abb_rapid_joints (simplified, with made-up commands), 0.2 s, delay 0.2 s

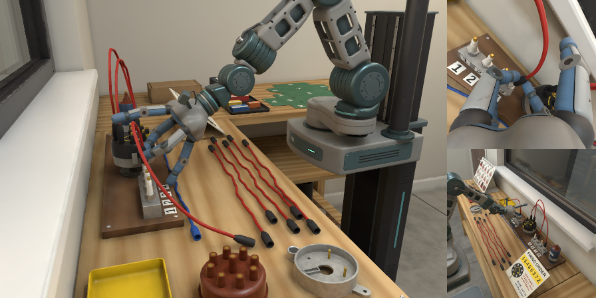R joints -78 82 21 121 -4 -19 86, 647 150 973, 84 2 -54, 2 -100 -1, 11, tips 0 -16 157, 99 0 155, 0 14 157, -96 0 157. Torso joints 573. Base. Camera 755 963 1283, -32 -88 -36, -94 34 -2
MoveAbsJ [-77.8,81.5,20.9,120.7,-4.3,-18.5,86.4], v10, fine, tool0;
g_MoveTo 11.5;
Set_thumb [0.0,-16.2,157.0];
Set_index [99.5,0.0,155.3];
Set_middle [0.0,14.3,156.9];
Set_ring [-96.5,0.0,156.8];
Set_torso [573.3];
Set_base [0.0,0.0,0.0];

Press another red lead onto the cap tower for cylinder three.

MoveAbsJ [-65.3,82.2,19.2,115.9,-26.6,2.4,64.5], v300, fine, tool0;
g_MoveTo 17.8;
Set_thumb [0.0,-18.6,156.8];
Set_index [103.0,0.0,153.3];
Set_middle [0.0,18.0,156.7];
Set_ring [-100.3,0.0,154.5];
